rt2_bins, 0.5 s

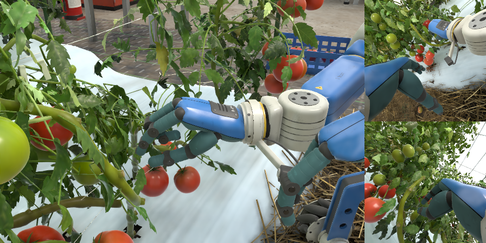R 630 4 412, 80 4 -60, 60 7 80, 4, tips 15 33 124, 16 60 125, 6 44 75. L 417 146 438, 0 0 -100, -100 0 0, 96, tips 15 12 123, 21 -106 124, 4 -106 125. Camera 585 436 705, 0 -87 -49, -100 1 -1

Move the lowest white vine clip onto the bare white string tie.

0 137 129 121 128 128 128 245 128 128 128 128 128 128 128 128 128 128 128 128 128 128 128 0 128 128 128 128 128 128 128 128 128
